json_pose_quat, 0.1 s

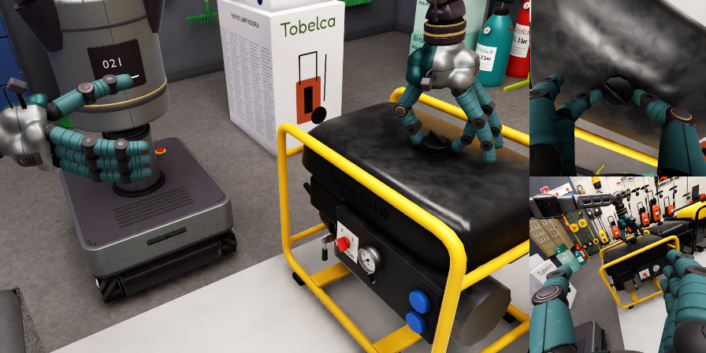R 683 -88 833, 16 98 -7, 92 -17 -35, 202, tips 0 -119 232, 37 116 235, 0 116 235, -37 116 235. L 895 575 679, 7 5 -100, -89 -45 -8, 61, tips 0 45 231, 37 -124 232, 0 -44 235, -37 -125 232. Camera 1542 -219 1195, -76 38 -53, 48 87 -6
{"right": {"position": [0.683, -0.088, 0.833], "rotation": [0.528, -0.633, -0.367, -0.430], "gripper": 0.202, "thumb": [0.000, -0.119, 0.232], "index": [0.037, 0.116, 0.235], "middle": [0.000, 0.116, 0.235], "ring": [-0.037, 0.116, 0.235]}, "left": {"position": [0.895, 0.575, 0.679], "rotation": [0.038, -0.850, 0.525, -0.018], "gripper": 0.061, "thumb": [0.000, 0.045, 0.231], "index": [0.037, -0.124, 0.232], "middle": [0.000, -0.044, 0.235], "ring": [-0.037, -0.125, 0.232]}}

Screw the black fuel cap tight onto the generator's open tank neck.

{"right": {"position": [0.686, -0.084, 0.829], "rotation": [0.521, -0.641, -0.363, -0.431]}, "left": {"position": [0.901, 0.568, 0.681], "rotation": [0.041, -0.843, 0.535, -0.025], "gripper": 0.046, "thumb": [0.000, 0.033, 0.228], "middle": [0.000, -0.025, 0.230], "ring": [-0.037, -0.124, 0.232]}}
